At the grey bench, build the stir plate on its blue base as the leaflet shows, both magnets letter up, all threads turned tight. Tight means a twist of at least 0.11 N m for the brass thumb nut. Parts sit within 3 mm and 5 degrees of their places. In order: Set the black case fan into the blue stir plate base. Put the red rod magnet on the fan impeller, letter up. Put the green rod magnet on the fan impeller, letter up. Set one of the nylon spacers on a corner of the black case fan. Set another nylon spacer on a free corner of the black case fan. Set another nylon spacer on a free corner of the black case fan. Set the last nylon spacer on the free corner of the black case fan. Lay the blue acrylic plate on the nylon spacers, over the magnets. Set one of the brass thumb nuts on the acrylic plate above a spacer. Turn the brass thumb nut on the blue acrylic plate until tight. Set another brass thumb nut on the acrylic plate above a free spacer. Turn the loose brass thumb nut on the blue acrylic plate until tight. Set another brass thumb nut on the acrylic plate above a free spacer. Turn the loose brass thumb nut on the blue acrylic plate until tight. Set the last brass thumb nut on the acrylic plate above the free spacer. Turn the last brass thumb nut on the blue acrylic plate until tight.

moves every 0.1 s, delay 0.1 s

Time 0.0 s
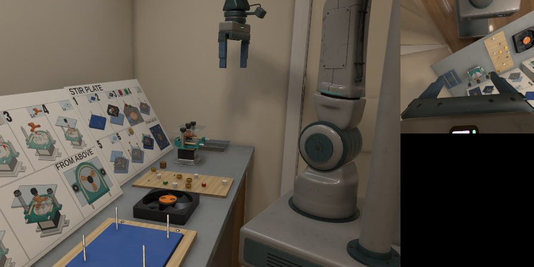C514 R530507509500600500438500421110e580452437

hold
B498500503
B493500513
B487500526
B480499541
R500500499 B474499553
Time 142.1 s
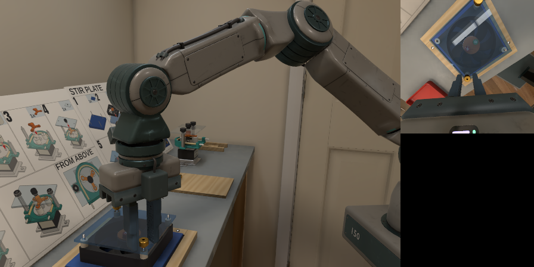C514 R481570364500600500568500573024e550489414

R500500500500444500500
R500500501500464500500
R500500500500485500500
hold
hold
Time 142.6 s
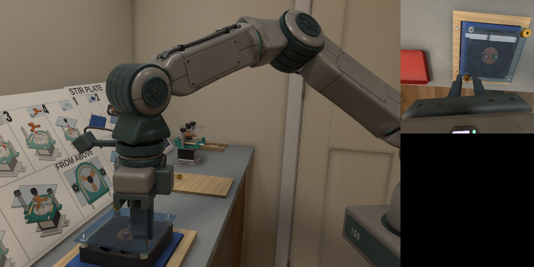C514 R481570364500600500511500599024e548492417

R500499500500501500475
hold
R500500500
hold
R500500500500504500500
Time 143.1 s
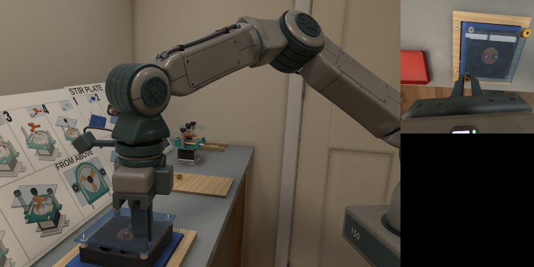C514 R481570364500600500512500599014e547492417

R500500500500523500500e502497499
R500500500500544500500
R500500500500556500500
R500500500500559500500
R500500500500560500500
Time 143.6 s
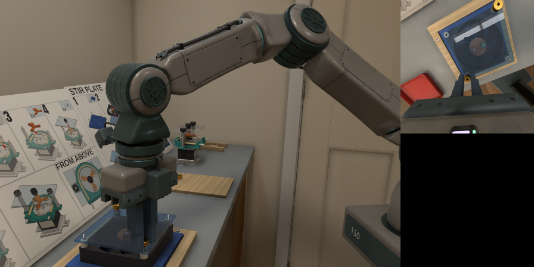C514 R481570364500600500567500574014e549490415

R500500500501560500500
R500500500501559500500
R500500500501559500500e506494488
R500500500500559500500
R500500500500559500500
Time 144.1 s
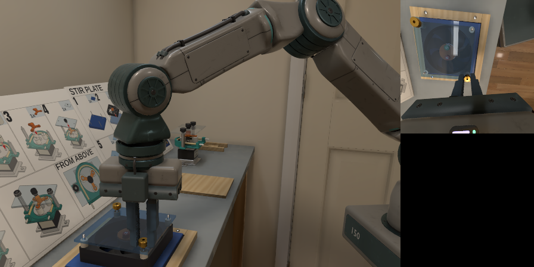C514 R481570364500600500598500479014e552485408

R500501500500560500500
R500501500501560500500
R500501500501559500500
R500501500500559500500
R500501500500559500500
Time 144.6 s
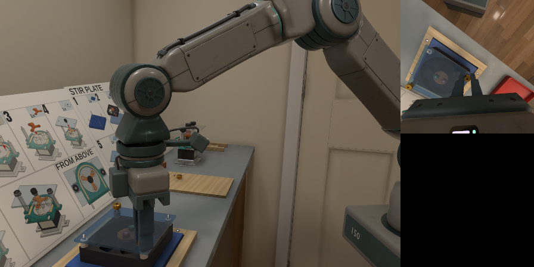C514 R481570364500600500531500405014e556482400

R500501500500559500500
R500501500500559500500
R500501500500560500500e503500489
R500501500500560500500
R500501501500559500500
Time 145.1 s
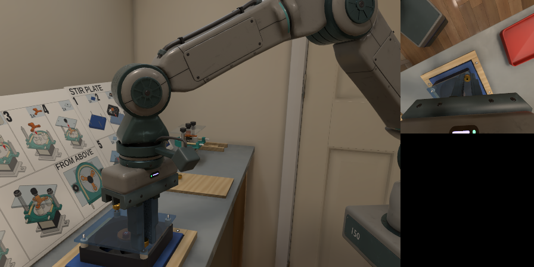C514 R481570364500600500433500426014e558481393

R500501501500559499500
R500501501500559499500
R500501501501560500500
R500501501501560500500
R500501501501559499500
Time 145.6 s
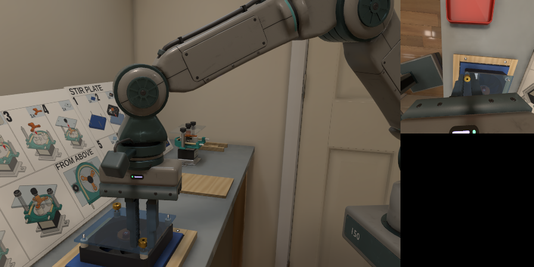C514 R481570364500600500402500521014e560481386

R500501501501555499500
R500501501501536500500
R500501501500515500510
R500501501500503500509
hold
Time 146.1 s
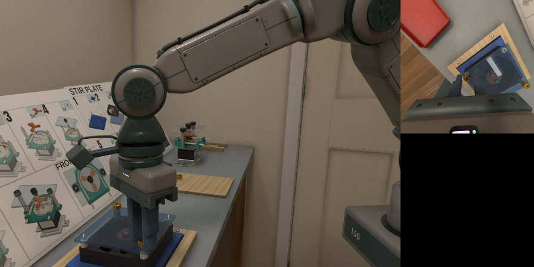C514 R481570364500600500434500575024e562482381

hold
R500500499500495500500
R500500499500476500500
R500500500500455500500
R500499501500443500500
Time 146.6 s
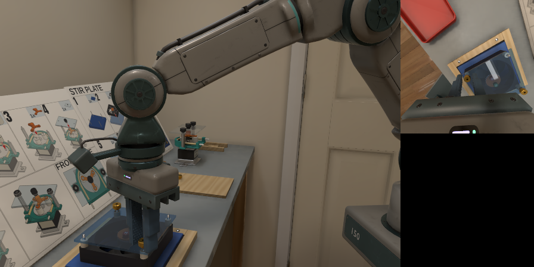C514 R481571364500600500419500559023e561482381

R500499501500441500500
R500500500499441500500
R500500500499441500500e494499518
R500500500500441500500
R500499500500441500500
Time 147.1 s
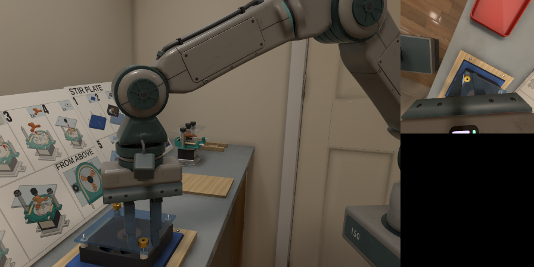C514 R481571364500600500408500461023e559481389

R500500500500440500500
R500500501499440500500
R500500500499441500500
R500500500500441500500
R500500500500441500500
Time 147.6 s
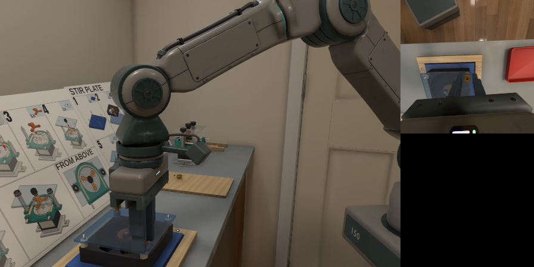C514 R481570364500600500488500401023e557482396

R500500500500441500500
R500499500500441500500
R500499500500441500500e493505517
R500500501500441500500
R500501501500441500500
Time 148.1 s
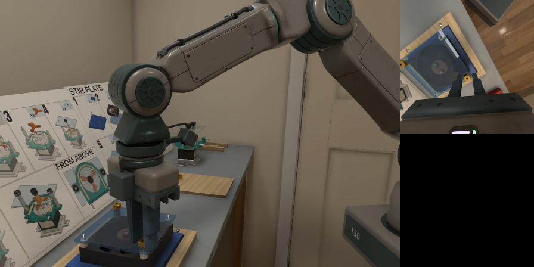C514 R481570364500600500580500440023e554483403

R501500500500440500500
R501500500500440500500
R500500500499441500500
R500500500499441500500
R500499500500441500500
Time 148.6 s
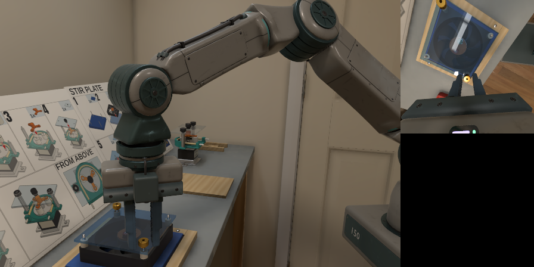C514 R481570364500600500592500539023e551487411

R500500500500441500500e492512514
R500500499500441500500
R499500501500444500500
R500499500500464500500
R500500500500485500500
